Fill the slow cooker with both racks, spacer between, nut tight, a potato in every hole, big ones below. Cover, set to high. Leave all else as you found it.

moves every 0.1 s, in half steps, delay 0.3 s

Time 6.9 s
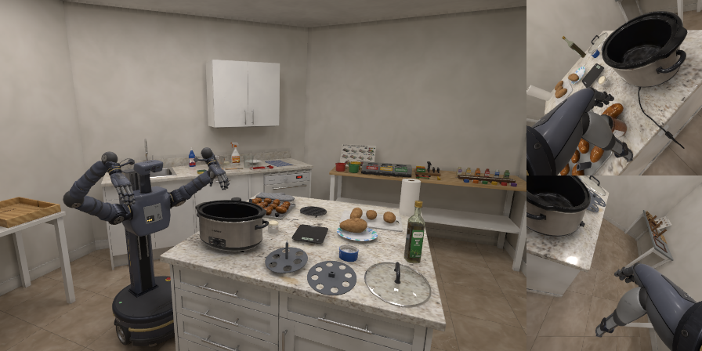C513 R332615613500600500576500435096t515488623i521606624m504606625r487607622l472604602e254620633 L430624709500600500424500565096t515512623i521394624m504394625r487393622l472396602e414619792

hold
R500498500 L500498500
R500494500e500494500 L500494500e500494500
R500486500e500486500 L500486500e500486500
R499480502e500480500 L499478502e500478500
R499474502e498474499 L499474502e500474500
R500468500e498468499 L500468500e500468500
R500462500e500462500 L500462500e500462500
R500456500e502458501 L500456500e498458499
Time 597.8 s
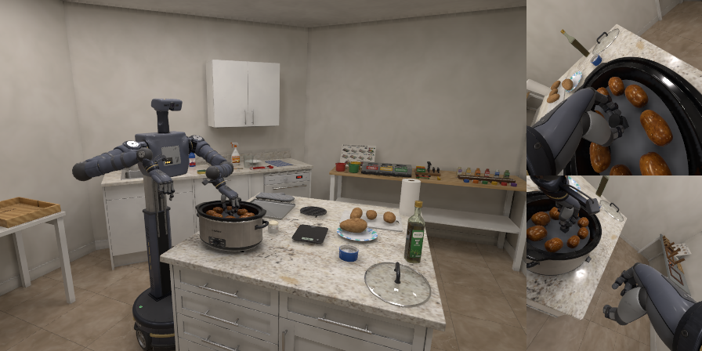C513 R386608601500600500589500455022t515521624i515573626m507543574r490540566l479539559e286579611 L457637630500600500408500539020t515470624i524438625m506434625r490460560l479459554e443598721

hold
Lr499499499l500499498
L501498503
hold
Lt502477492i498512496r500499499
hold
Lt502479492i498511496r500499499
L501498503502504501500t502474490i497513495m499513495
L501498503502516501500t503471488i497515494m499514494
L501498503500528500500t503470487i497516494m499515494
L501498503500540500500e526498531
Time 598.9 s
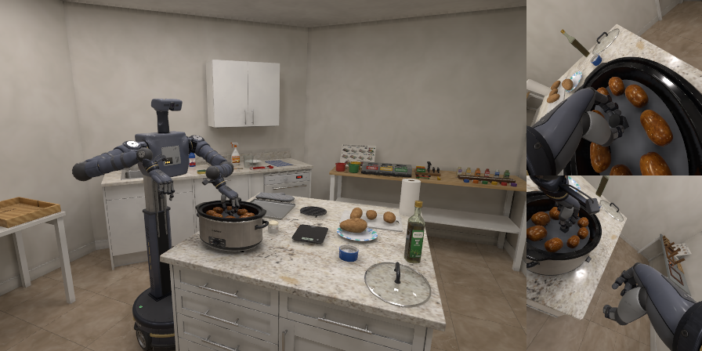C513 R386608601500600500589500455022t515521624i515573626m507543574r490540566l479539559e286579611 L457637630500600500408500539020t516470624i524438625m506434625r490458556l478458551e444598721

L501498503500546500500t501470487
L501498503499548502500t499470488
L499498502499550502500
L499498502500550500500t495470487m501512495
L499498502500544500500
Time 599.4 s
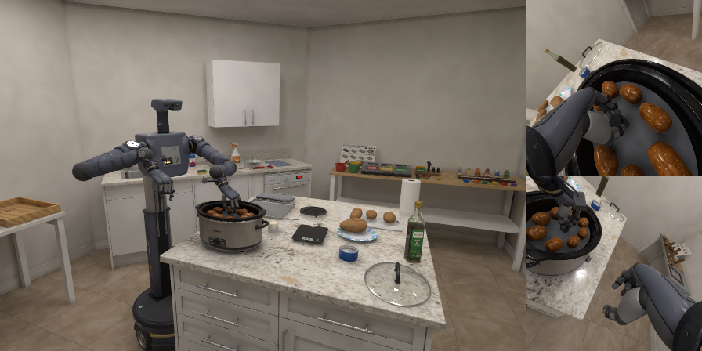C513 R386608601500600500589500455022t515521624i515573626m507543574r490540566l479539559e286579611 L457637631500600501422500563018t520470624i524437625m505436624r490457556l478458551e448598726

L500498500499532502500
L500498500499522502500t493471487
L499500502501494498500
L499500502501486498500
Lt492470487m500512495
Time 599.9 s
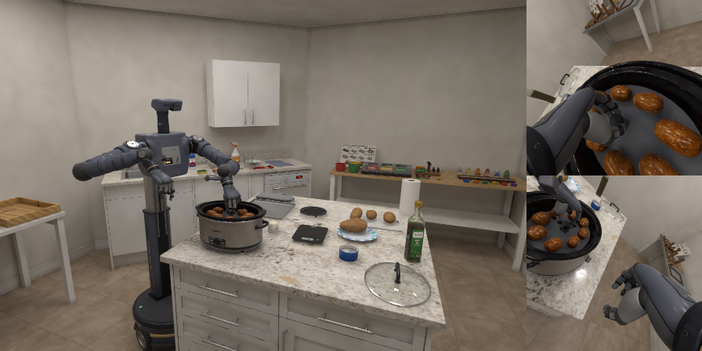C513 R386608601500600500589500455022t515521624i515573626m507543574r490540566l479539559e286579611 L457637631500600501453499588018t521470624i524437625m506436624r490457556l478458551e452598732

hold
hold
L502500501500510500500
L502498501499520502500
L502498501499524502500t492470487
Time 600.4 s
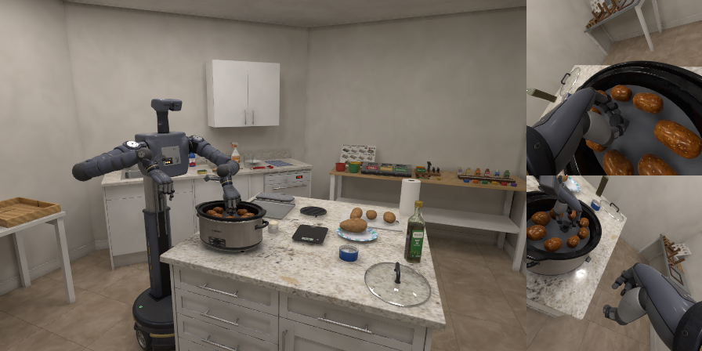C513 R386608601500600500589500455022t515521624i515573626m507543574r490540566l479539559e286579611 L457637631501600501450500587018t519470624i524437625m506435625r490457556l478458551e452598732

L500500500500526500500
L502498501500526500500
L502498501499526502500
L502500501499520502500t490471487
L502498501500512500500
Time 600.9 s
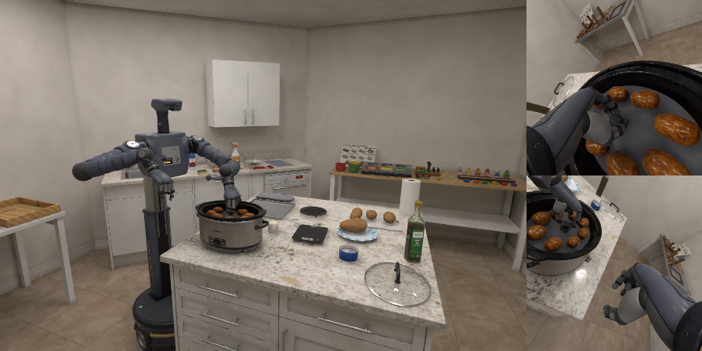C513 R386608601500600500589500455022t515521624i515573626m507543574r490540566l479539559e286579611 L457637631500600501464500593018t519470624i524437625m506436625r490457556l478458551e453598733

L500498500500508500500
L500500500500508500500
L502500501499508502500
L502498501499508502500t489470487m500512495
L502498501500506500500
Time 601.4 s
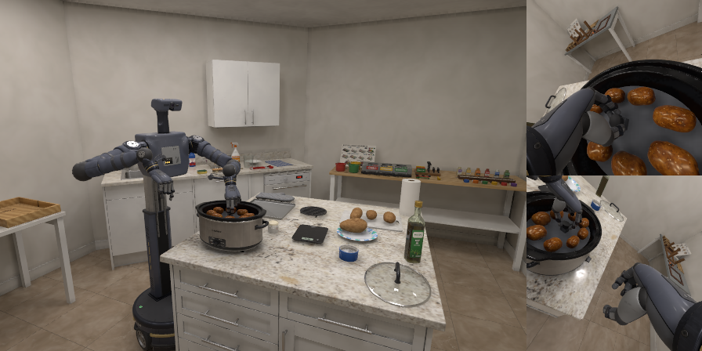C513 R386608601500600500589500455022t515521624i515573626m507543574r490540566l479539559e286579611 L457637631500600500478500598019t519470624i524437625m506436625r490457556l478458551e454598734

hold
hold
Lt495485496i499508498m500506498
Lt501500500i500500501m500501500
Lt500501500i500498500m500499500
L500500500t499502500i500497500m500497500
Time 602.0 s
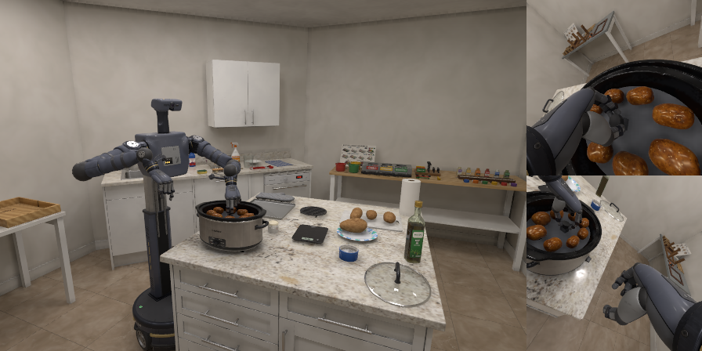C513 R386608601500600500589500455022t515521624i515573626m507543574r490540566l479539559e286579611 L457637631499600500482500598019t519470624i524437625m507436625r490457556l478458551e454598734

Lt498503499i500497499m500496499
Lt497508500i500492500m500491500r500501502l500501501
Lt495510500m500493500r500503503l501502505
Lt496507500i500494500r500502506l500501504
Lt497502500r500501504l501502504
